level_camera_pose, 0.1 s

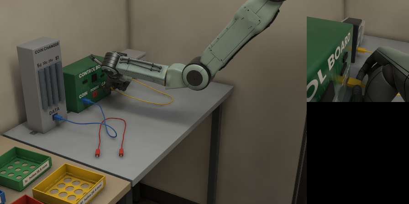R -185 745 1705, -37 88 30, 59 -2 80, 5, tips 22 38 129, 24 69 132, 8 55 75, -14 52 67. Camera 782, 0 42 91, 100 0 0
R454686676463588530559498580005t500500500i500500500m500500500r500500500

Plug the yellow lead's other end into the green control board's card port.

R452686677462588530559499580000t504522489i505478485
